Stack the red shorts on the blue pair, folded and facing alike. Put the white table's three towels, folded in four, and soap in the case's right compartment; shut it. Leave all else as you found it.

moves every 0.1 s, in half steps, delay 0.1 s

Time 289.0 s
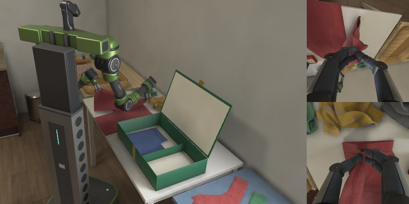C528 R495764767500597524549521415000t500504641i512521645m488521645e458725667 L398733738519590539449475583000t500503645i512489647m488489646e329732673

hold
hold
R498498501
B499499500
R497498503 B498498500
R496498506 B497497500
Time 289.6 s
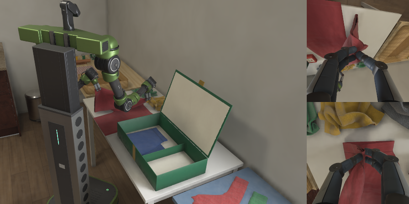C528 R495764767501597526548522415000t500504641i512520645m488521645e457725665 L399732738519590539449475582000t500503645i512489647m488489646e330732673

R495498509 B496497500
R493498514 B495495500
R490498518 B494494500
R489498520 B493493500
R491498524 B491493500
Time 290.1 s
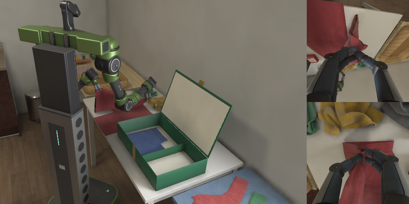C528 R496764766501597526549522415000t500504641i512520645m488521645e459724664 L400732735519590539449475582000t500503645i512489647m488489646e331732670

R488496527 B490491500
R487496530 B490490500
R486498531 B489490500
R487498534 B488490500
R485498535 B488489500
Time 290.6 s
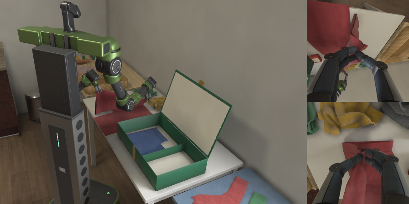C528 R496763766501597526548522415000t500504641i512520645m488521645e462722662 L402732729519590539449475582000t500503645i512489647m488489646e333732664

R484498536 L497498499 B488488500
R484498536 B488488500
R484498538 B487489499
R483496539 B487489499
R483496539 B487489500
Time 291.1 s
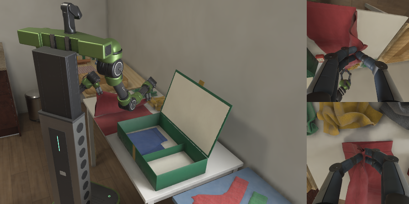C528 R496764766501597525548522415000t500504641i512520645m488521645e465720659 L405732721519590539449475582000t500503645i512489647m488489646e337732656

R484498536 B488488501
R485498535502500499500 B488489500
R485500533 B489489500
R486498533 B490490500
R486496531 B490491500
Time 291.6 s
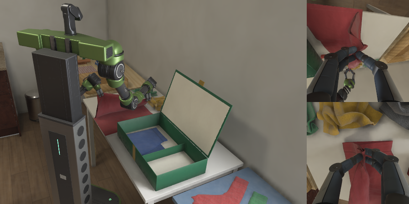C528 R496764765501597526548522415000t500504641i512520645m488521645e469716657 L409732712519590539449475582000t500503645i512489647m488489646e340732648

R487498528 B491492499
R488496526 B492493500
R490498520 B493493500
R493498519 B493494500
R494498516 B495495500
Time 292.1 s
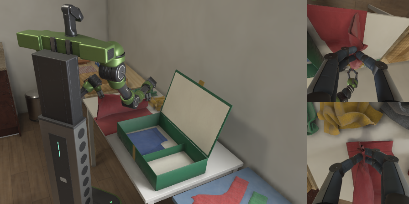C528 R496764766501597526548522415000t500504641i512521645m488521645e471713656 L411732707519590539449475582000t500503645i512489647m488489647e342732642

R494498511 B496497500
hold
R495498504 B499499500
hold
hold
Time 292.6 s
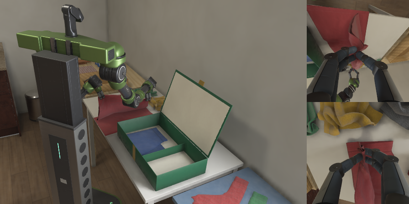C528 R496764766501597526548522415000t500504641i512521645m488521645e472711656 L412732704519590539449475582000t500503645i512489647m488489647e343732640

L498498496
hold
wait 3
R499498498
hold
hold
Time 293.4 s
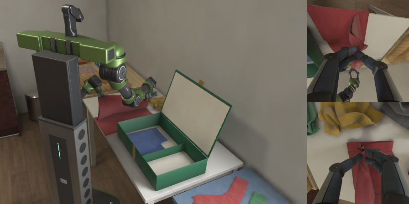C528 R496763766501597526548522415000t500504641i512521645m488521645e472711656 L412732705519590539449475582000t500503645i512489647m488489647e343732640

hold
L496498502
R497496503 L490498516
R494494507 L480498533
R492492510 L474498545
R493492510 L472500550
R493492508 L473500547
